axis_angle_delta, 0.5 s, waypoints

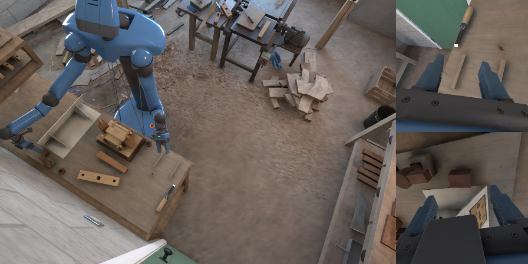R 703 -395 913, -1 22 -98, -29 -93 -21, 91. L 535 467 990, 79 30 -54, -5 -84 -54, 60. Base. Camera 964 728 2443, -39 -5 -92, -23 97 5

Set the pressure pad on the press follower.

right position: 0.3 0.9 -5.0; rotation: 0.01 0.02 1.00 0.5
left position: 0.0 0.0 0.0
base: 0.0 0.0 0.0
